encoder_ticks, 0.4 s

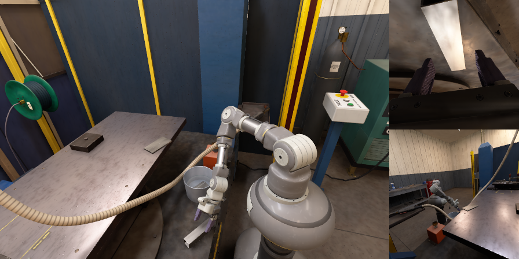R joints 50 88 37 128 15 -29 -116, 368 70 75, 28 42 -86, -84 55 0, 71. Torso joints 88. Camera 179 644 983, 28 -81 -52, -95 -29 -6
2616,3053,2468,3501,2224,1721,729,71,88

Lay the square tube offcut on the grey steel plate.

2599,3099,2461,3454,2214,1719,723,71,87
